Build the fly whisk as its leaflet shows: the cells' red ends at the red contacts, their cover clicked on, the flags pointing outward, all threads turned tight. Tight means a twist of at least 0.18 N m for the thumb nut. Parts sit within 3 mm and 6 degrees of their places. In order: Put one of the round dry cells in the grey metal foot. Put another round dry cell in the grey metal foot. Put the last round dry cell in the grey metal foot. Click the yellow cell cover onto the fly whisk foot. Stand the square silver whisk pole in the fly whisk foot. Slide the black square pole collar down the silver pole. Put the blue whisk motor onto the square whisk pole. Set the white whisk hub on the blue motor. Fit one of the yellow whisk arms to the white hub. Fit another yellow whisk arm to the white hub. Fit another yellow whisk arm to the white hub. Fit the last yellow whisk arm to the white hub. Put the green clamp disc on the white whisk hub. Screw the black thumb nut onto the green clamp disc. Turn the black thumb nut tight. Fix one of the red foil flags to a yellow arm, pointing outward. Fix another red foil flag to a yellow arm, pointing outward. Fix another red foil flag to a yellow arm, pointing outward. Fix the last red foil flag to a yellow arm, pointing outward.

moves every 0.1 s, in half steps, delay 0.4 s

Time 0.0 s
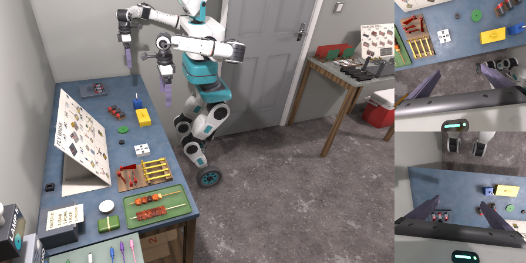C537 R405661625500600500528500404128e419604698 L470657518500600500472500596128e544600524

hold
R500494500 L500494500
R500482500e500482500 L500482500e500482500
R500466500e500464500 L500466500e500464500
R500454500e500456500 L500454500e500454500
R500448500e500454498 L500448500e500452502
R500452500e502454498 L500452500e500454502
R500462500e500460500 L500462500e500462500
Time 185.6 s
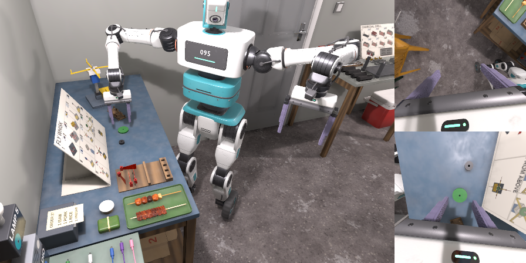C537 R410707532499600501404500472074e397614601 L596638430500600500411500545128e643581489

hold
hold
hold
hold
R499504504
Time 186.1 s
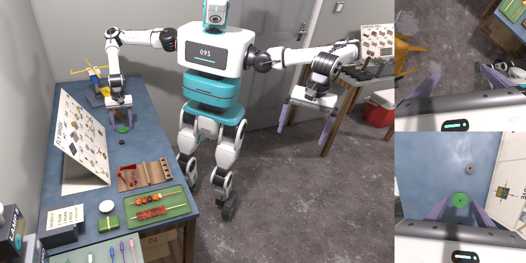C537 R410710532500600500404500472074e397615600 L596638431500600500411500545128e643581489

R499510506
R499520504
R500528500
R500524500
R500516500
hold
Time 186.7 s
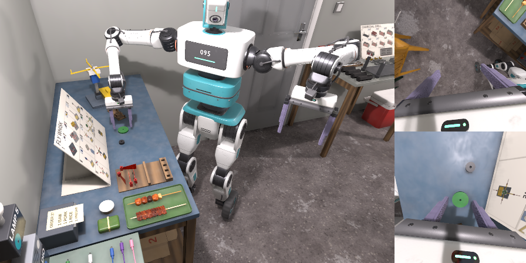C537 R410712532500600500404500472074e397615600 L596638431500600500411500545128e643581489

R500502500
R500500500500500500492
hold
hold
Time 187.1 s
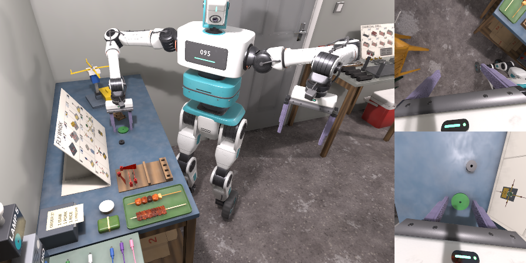C537 R410716532500600500404500472074e396617599 L596638431500600500411500545128e643581489

R500500500500500498492
hold
R500500498500500500492
R500500500
R500500500500500500492
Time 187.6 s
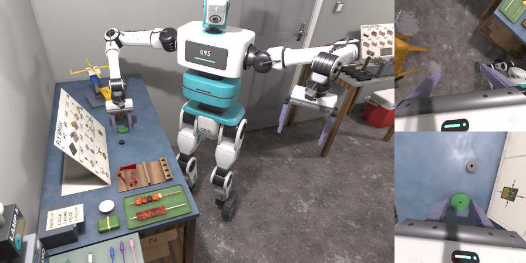C537 R410716533500600500404500472058e396617599 L596638431500600500411500545128e643581489

hold
hold
hold
hold
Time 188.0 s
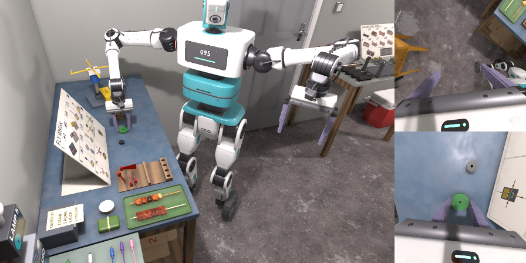C537 R410716532500600500404500472052e396617599 L596638431500600500411500545128e643581489

R498478502
R497454506
R491440515
R482434525500502500500
R474430536500504500500
R469428541500504500500
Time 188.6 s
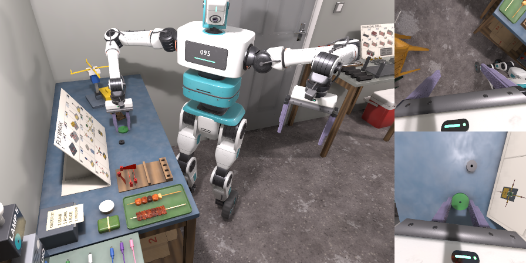C537 R410713533500600500404500472051e397615601 L596638430500600500411500545128e643581489

R465426549502504500500
R463422553502504500500e535476561
R463422553500504500500
R463422553500504500500
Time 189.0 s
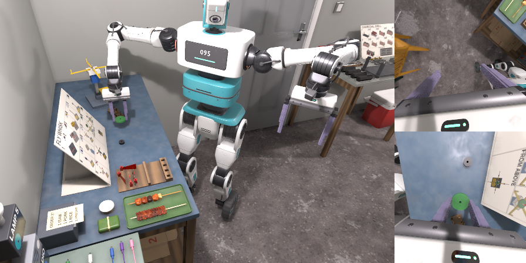C537 R405698539500600499403500474051e401607612 L596638431500600500411500545128e643581489

R463422553502504500500
R463422553502504498500
R461422552502504500500
R461424554502506500500
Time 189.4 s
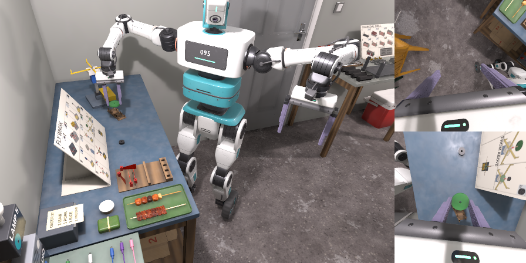C537 R397681550500600499403500477051e410602626 L596638431500600500411500545128e643581489

R460428558e521504522
R455434563500504500500
R450450571500506500500e523486518
R445464576502508500500e524474516
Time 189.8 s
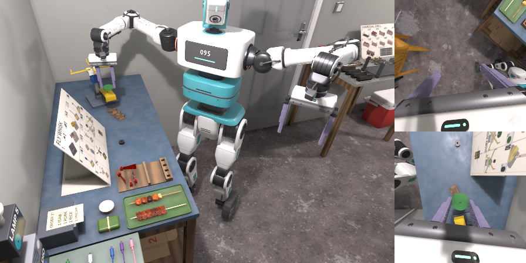C537 R389663562500600500402500480051e416599633 L596638431500600500411500545128e643581489

R444476580502508500500e524470514
R442488582502506502500e521468510
R440494581502506502500
R442498578502506502500
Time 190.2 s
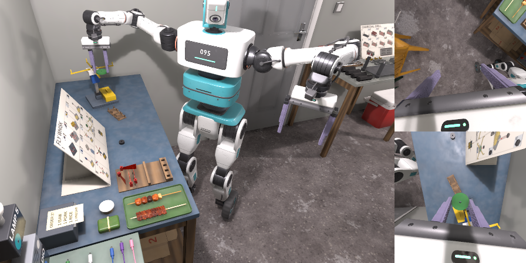C537 R378650577501600499401501484051e421597637 L596638431500600500411500545128e643581489

R450508571502506502500
R458516560502506502500
R473528538
R487534518
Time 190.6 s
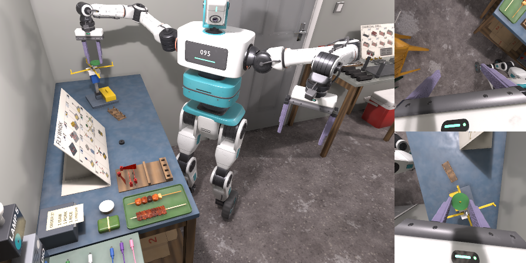C537 R365647594501600500401501489051e424593638 L596638431500600500411500545128e643581489

R495522505
R498506500500500500500
hold
hold
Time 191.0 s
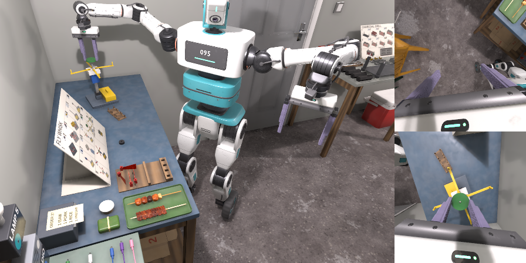C537 R357652605500600500400500492051e424593639 L596638431500600500411500545128e643581489

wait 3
R500502502
R499504504
R500510502
R500516500
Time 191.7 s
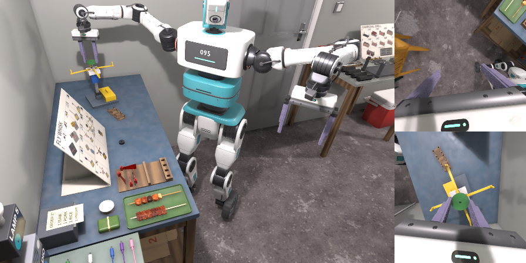C537 R357654606500600500400500492051e424593638 L596638431500600500411500545128e643581489

R500518500
R500514500
R500508500
hold
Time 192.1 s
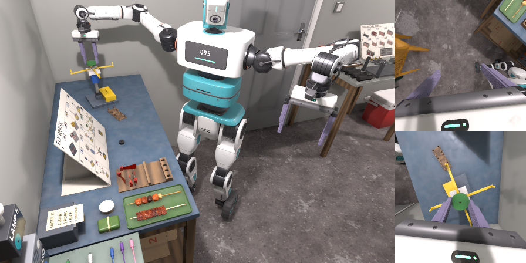C537 R357656606500600500400500492051e424594639 L596638431500600500411500545128e643581489

hold
R500512500
R500522500
R500522500
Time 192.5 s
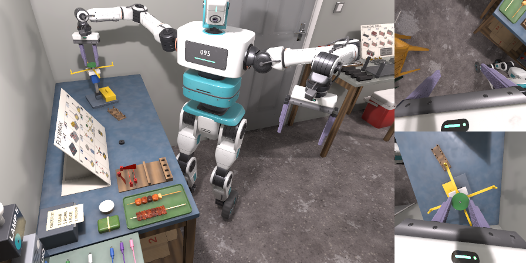C537 R357658606500600500400500492051e424594639 L596638431500600500411500545128e643581489

R500516500e500510502
hold
hold
hold
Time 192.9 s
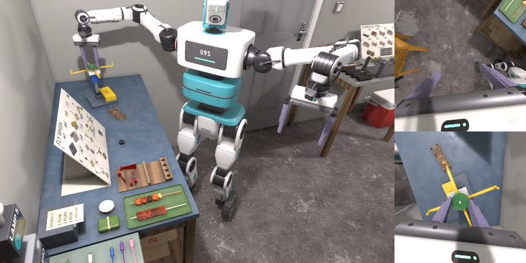C537 R357661606500600500400500492051e424594639 L596638431500600500411500545128e643581489

R500502500500500500517
hold
hold
R500502500
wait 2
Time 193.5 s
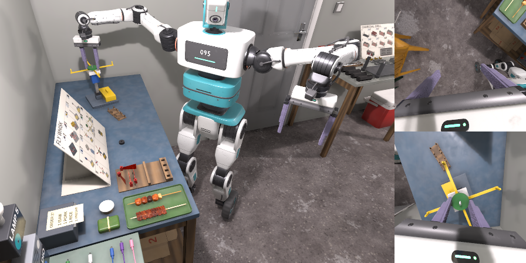C537 R357662606500600500400500492051e424595639 L596638431500600500411500545128e643581489

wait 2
R500478500
R502454498
R509446483500496500500
R520450463500492500492
